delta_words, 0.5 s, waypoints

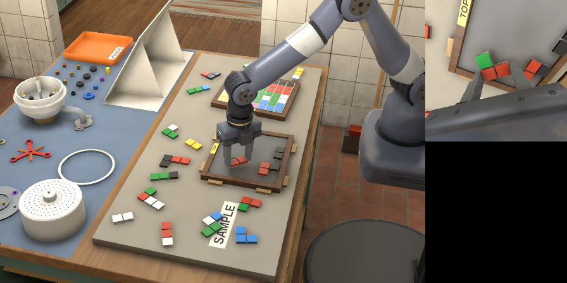R 69 957 1181, 0 100 0, 90 0 43, 51. Base. Camera 1035, 0 61 80, 100 0 0

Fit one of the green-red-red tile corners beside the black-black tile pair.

R right 85 down 5 away 67 ccw 44 close 4 B500500500
